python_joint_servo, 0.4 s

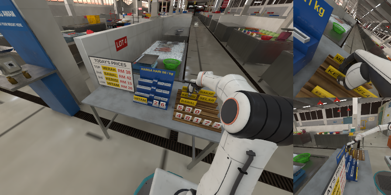R joints -3 21 93 -10 28 -3, 768 59 89, 8 1 -100, 100 2 8, 8, tips 22 51 176, 34 80 178, 9 80 178, -14 57 94, -30 56 85. Torso joints 351. Base. Head 20 42. Camera 21 185 637, 70 26 -67, 34 -94 0
arm.servo_j([-0.058, 0.368, 1.620, -0.172, 0.494, -0.050])
arm.gripper.move(0.008)
arm.move_thumb(0.022, 0.051, 0.176)
arm.move_index(0.034, 0.080, 0.178)
arm.move_middle(0.009, 0.080, 0.178)
arm.move_ring(-0.014, 0.057, 0.094)
arm.move_little(-0.030, 0.056, 0.085)
torso.move(0.351)
base.move(0.000, 0.000, 0.000)
head.move(0.350, 0.727)

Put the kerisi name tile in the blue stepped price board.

arm.servo_j([-0.059, 0.363, 1.613, -0.176, 0.507, -0.053])
arm.gripper.move(0.005)
arm.move_thumb(0.022, 0.054, 0.176)
arm.move_index(0.034, 0.077, 0.178)
arm.move_middle(0.009, 0.077, 0.177)
head.move(0.347, 0.727)
